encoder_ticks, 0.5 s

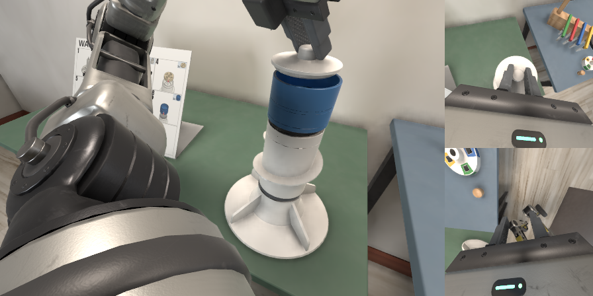R joints 116 50 -91 108 -67 103 93, 390 -204 242, -1 0 -100, -54 -84 1, 43. L joints 120 78 -60 135 -81 108 62, 325 300 347, 67 8 -74, 11 -99 0, 23. Torso joints 235. Base. Head 63 38. Camera 79 76 420, 36 70 -62, 89 -45 0
3373,2614,1010,3272,1282,3221,3103,43,3409,2936,1365,3586,1121,3275,2751,23,235,0,0,2048,2765,2485

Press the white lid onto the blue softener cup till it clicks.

3373,2614,1010,3271,1282,3221,3103,43,3385,2947,1355,3619,1103,3248,2769,17,235,0,0,2048,2764,2485
